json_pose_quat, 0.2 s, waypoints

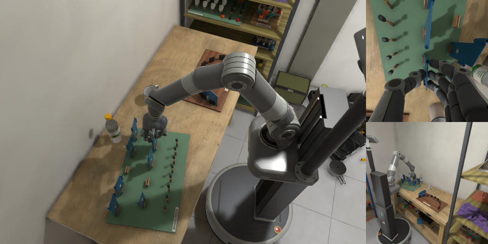R 614 11 142, 13 1 -99, 99 1 13, 1, tips 0 -14 176, 30 13 178, 0 10 178, -30 10 179. Base. Camera 361 697 1338, 9 -55 -83, -99 -15 0
{"arm": {"position": [0.614, 0.011, 0.142], "rotation": [0.044, 0.700, 0.711, 0.047], "gripper": 0.001, "thumb": [0.000, -0.014, 0.176], "index": [0.030, 0.013, 0.178], "middle": [0.000, 0.010, 0.178], "ring": [-0.030, 0.010, 0.179]}, "base": [0.000, 0.000, 0.000]}

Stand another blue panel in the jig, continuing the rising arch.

{"arm": {"position": [0.614, 0.012, 0.144], "rotation": [0.043, 0.701, 0.711, 0.047], "gripper": 0.000, "thumb": [0.000, -0.015, 0.176], "index": [0.030, 0.009, 0.178], "middle": [0.000, 0.007, 0.178], "ring": [-0.030, 0.011, 0.178]}}
